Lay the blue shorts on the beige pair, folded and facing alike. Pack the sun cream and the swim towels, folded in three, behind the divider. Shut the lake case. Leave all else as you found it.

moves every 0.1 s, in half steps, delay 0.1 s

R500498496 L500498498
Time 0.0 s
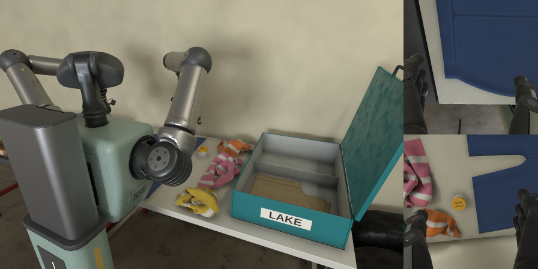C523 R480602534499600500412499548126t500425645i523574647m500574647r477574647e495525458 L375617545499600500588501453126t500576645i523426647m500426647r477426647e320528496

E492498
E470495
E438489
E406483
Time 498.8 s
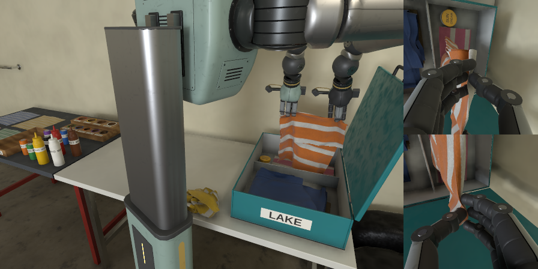C523 R632581477526590536534456583000t500485643i523495644m500502647r477493644e624494381 L590581497518590540538456582000t500506643i523498644m500489647r477495645e534471506

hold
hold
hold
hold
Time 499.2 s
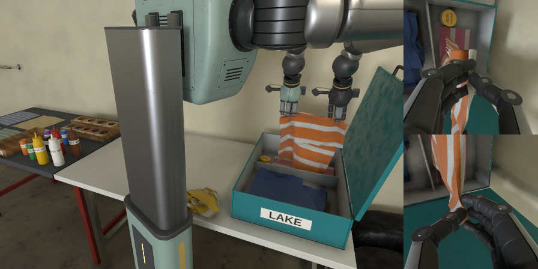C523 R632581477526590536534456583000t500485643i523495644m500502647r477493644e624494381 L590581497518590540538456582000t500506643i523498644m500489647r477495645e534471506

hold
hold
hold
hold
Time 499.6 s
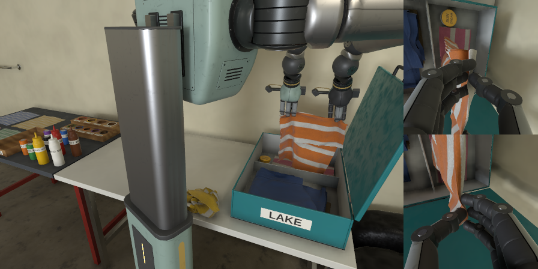C523 R632581477526590536534456583000t500485643i523495644m500502647r477493644e624494381 L590581497518590540538456582000t500506643i523498644m500489647r477495645e534471506

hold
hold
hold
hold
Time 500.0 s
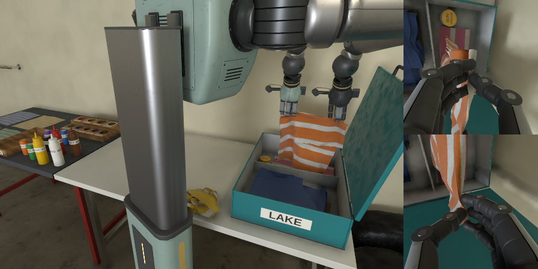C523 R632581477526590536534456583000t500485643i523495644m500502647r477493644e624494381 L590581497518590540538456582000t500506643i523498644m500489647r477495645e534471506

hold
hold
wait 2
R492492486 L490492489
R486486473 L482488475
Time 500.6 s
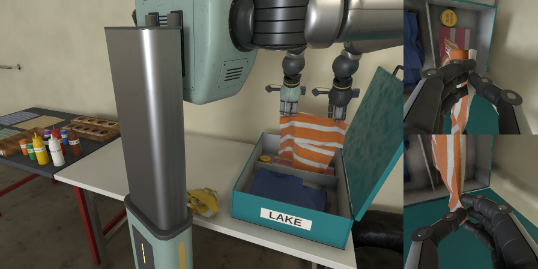C523 R632581477526590536534456583000t500485643i523495644m500502647r477493644e624494381 L590581497518590540538456582000t500506643i523498644m500489647r477495645e534471506

R482482461e498488468 L477484465
R479484454 L473484455
R477488450 L471488452498500499500
R476494448497500501500 L471494452497500501500
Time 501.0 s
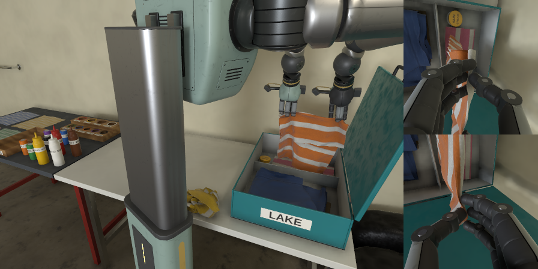C523 R629579470526589537534456583000t500485643i523495644m500502647r477493644e623492374 L587579489518590540538456582000t500506643i523498644m500489647r477495645e535470503

R476498448 L471498452
R478500449496500500500 L471502452496500502500
R476502448494500501500 L471504452
R477508453 L472508454496500502500
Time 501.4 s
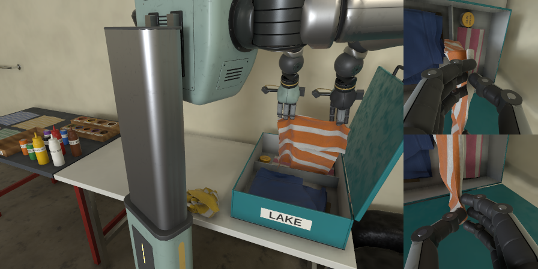C523 R624578459525590535534458584000t500485643i523496645m500502647r477493644e622492365 L582578479518591538538458582000t500506643i523498644m500489647r477495645e537470499

R485524467494502501500 L480524471496500502500e509514485
R495538490493502503500 L491538492493500503500
R507530519e509502531 L505530522
R517514541e510498541 L515514544500500500500
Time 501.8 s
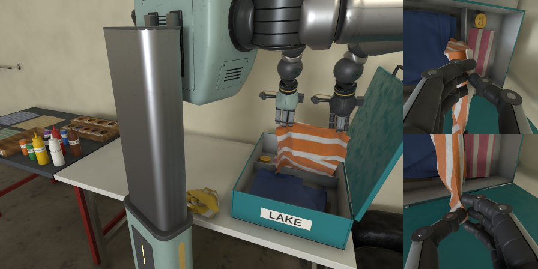C523 R621583452524592532536461585000t500485643i523496645m500502647r477493644e621495362 L579584472516592535539461584000t500506643i523498644m500489647r477495645e539473497

R522504551501498498500 L519506554
R521504550 L517504553504500498500
R520504548504500498500 L518504551
R519506545 L519506549504500498500
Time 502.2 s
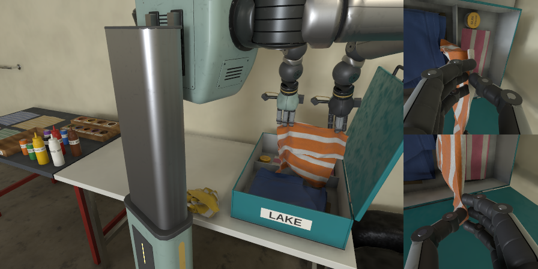C523 R626586463523592532535461585000t500485643i523496645m500502647r477493644e623495372 L583586482516592536538461584000t500506643i523498644m500489647r477495645e537474501

R519512545 L519512549e492520528
R520518548 L517518548e492538535
R520522548 L517524548
R518524547e501508548 L517528548
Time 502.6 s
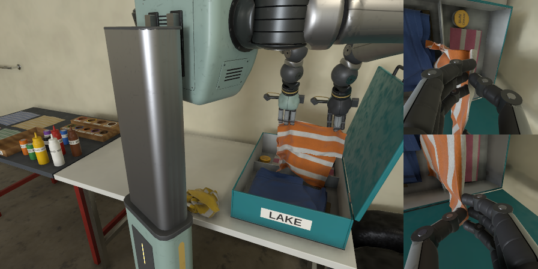C523 R630589473524591533535460585000t500485643i523496645m500502647r477493644e624497381 L588589492517591537538459583000t500506643i523498644m500489647r477495645e536479507

R516528543 L517528545e494532522
R515526540 L516526543e493544526
R516528538503500499500 L516528543e494540522
R517530541 L516530543501500498500e494540517
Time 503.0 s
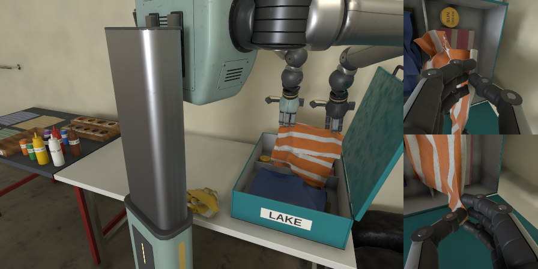C523 R635596482524591533535460585000t500485643i523495645m500502647r477493644e623500391 L593596502517591537538459583000t500506643i523498644m500489647r477495645e535486512

R515530537 L515528540e495544516
R514526534501500498500e496512526 L513526536504500498500e495538511
R510520530e493520531 L509520531e494526506
R506514520501500498500 L507516523e500516504
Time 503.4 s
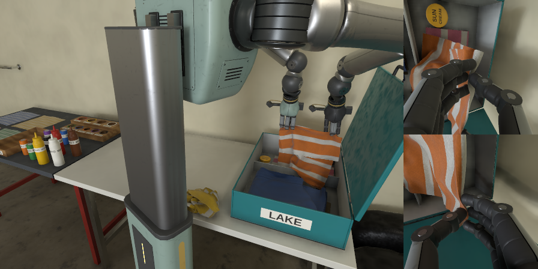C523 R639603491524591534535459584000t500485643i523495645m500502647r477493644e622503399 L596602511517591538538458583000t500506643i523498644m500489647r477495645e534494515

R501508510 L503508514e501510498
hold
hold
hold
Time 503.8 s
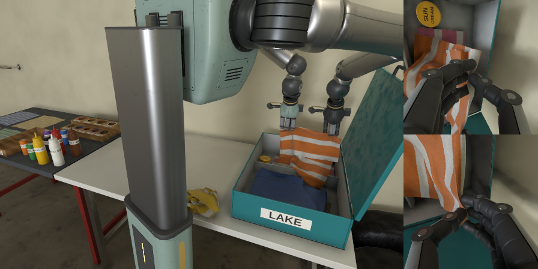C523 R640605494525590535535458584000t500485643i523495644m500502647r477493644e621506402 L598605514517591539538458582000t500506643i523498644m500489647r477495645e534496515

hold
hold
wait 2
R500496507501498498500 L497496505
R504494517501496498500 L501496510501496498500
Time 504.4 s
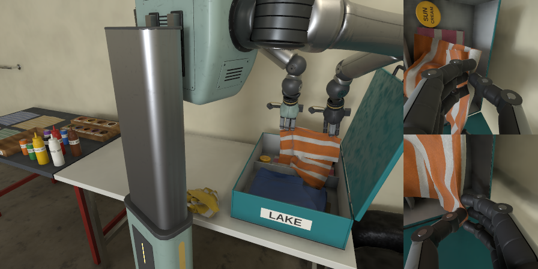C523 R640605494525590535535458584000t500485643i523495644m500502647r477493644e621506402 L598605514518591539538458582000t500506643i523498644m500489647r477495645e534496515

R509494524501494498500 L504494517501494498500
R510494530503492499500 L505494519503492499500
R511494532503492499500 L504494521504492498500
R511494532503492499500 L503496518504492498500
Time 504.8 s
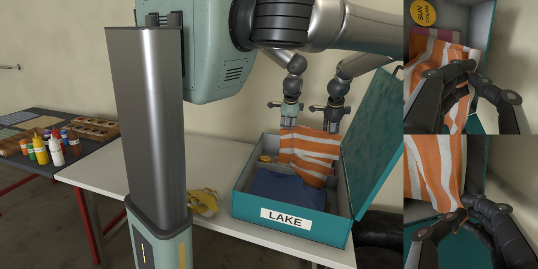C523 R642604499524590537531457585000t500485643i523495644m500502647r477493644e620506405 L599604517516590540534456583000t500506643i523498644m500489647r477495645e534496514

R509496531501492498500 L504494521503492499500
R509498531501492498500 L505496522503492499500
R510498530503492499500 L505496519501492498500e502522497
R508498529503492499500 L504498517501492498500e497522501
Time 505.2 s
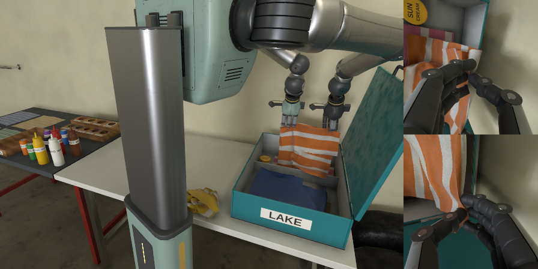C523 R645604506522589540525455586000t500485643i523495644m500502647r477493644e618507411 L601604522515589543529454584000t500506643i523498644m500489647r477495645e535498513

R505498522500494500500 L502498515503494499500e500518496
R502498515500496500500 L501498510503496499500e503510492
R500496507 L498498503
hold
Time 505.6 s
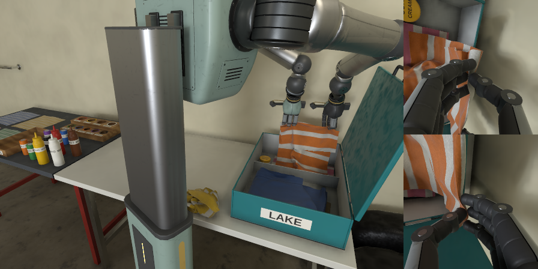C523 R647604512520589542521455587000t500485643i523495644m500502647r477493644e617508415 L602604525513588545525453585000t500506643i523498644m500489647r477495645e534501513

L496498500
hold
R497498501
hold
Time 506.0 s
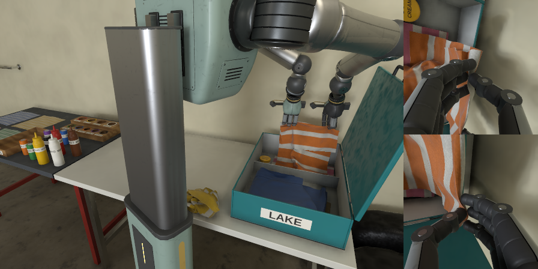C523 R647603512520589542521454586000t500485643i523495644m500502647r477493644e617507415 L602604525513588545525453585000t500506643i523498644m500489647r477495645e535501513

hold
hold
hold
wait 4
R495492490 L493492496497502501500
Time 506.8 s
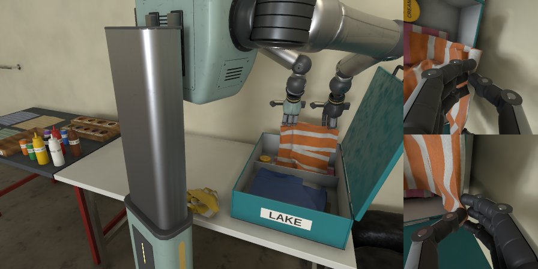C523 R647604512520589542521454586000t500485643i523495644m500502647r477493644e617508415 L602604525513588545525453585000t500506643i523498644m500489647r477495645e535501513

R493486481498502499500 L490484489494504501500
R491480473496506500500 L487478483492504502500
R489476468496506500500 L485478482491506504500
R488472467497506501500 L483476482491506504500
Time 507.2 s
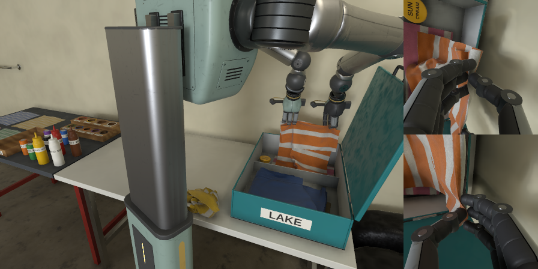C523 R646601508521589540524456587000t500485643i523495644m500502647r477493644e618506412 L601601522513590541528457586000t500506643i523498644m500489647r477495645e533498515

R489474465496508502500e508480479 L484474481488506504500
R489476465494508501500e506480487 L484476481488506504500
R490474466496508500500e506482483 L482476480488506504500
R489476465496506500500 L481476481491506504500
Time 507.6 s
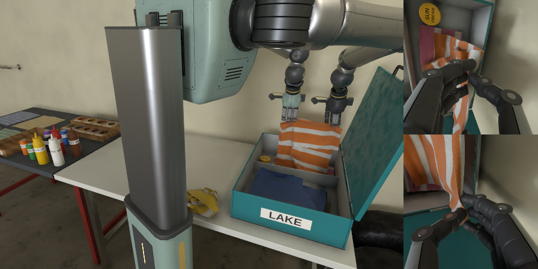C523 R643596500522591536529459586000t500485643i523496645m500502647r477493644e620501406 L599596517512594532533465588000t500506643i523498644m500489647r477494646e531494519

R488474462496504500500 L480476478491506504500r500504498
R487474464494504501500 L480476476491504504500
R487476464 L480476476490502505500
R487476464497504501500 L481476474492502505500
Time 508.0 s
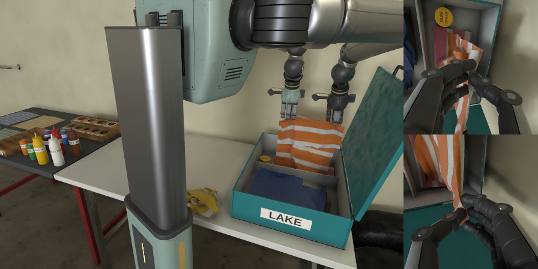C523 R640591493522592533532461586000t500485643i523496645m500502647r477493644e622498401 L596591511511596525537473589000t500506643i523498644m500489647r477494646e529490522

R487476464496504500500 L479476473492502505500
R485476463494502501500 L479476473491502504500
R486476466494502501500 L480478476491502504500e497478501
R487476468 L480478478492502505500e498466496
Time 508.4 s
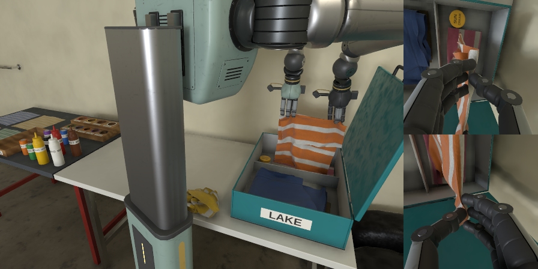C523 R637586485522593530535464586000t500485643i523496645m500502647r477493644e623495394 L593586505509598518539480590000t500506643i523498644m500489647r477494646e528488523

R487478471497502501500e502484485 L480478478492502505500e498472496
R491482473497504501500 L484484481493502503500e498486499
R494486480 L487486487496502502500e499486497
R496492488 L489492495498500503500
